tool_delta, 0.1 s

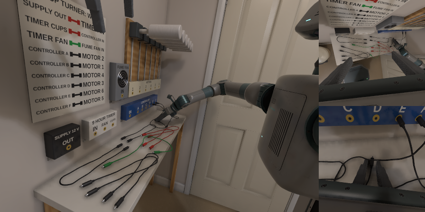R 33 380 1044, -56 71 42, 60 0 80, 27. L -123 -111 416, 0 85 52, 29 -50 82, 128. Base. Camera 403, 3 25 97, 99 -10 0

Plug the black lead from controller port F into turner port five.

R505501511500500500500 L499500499 B500500500
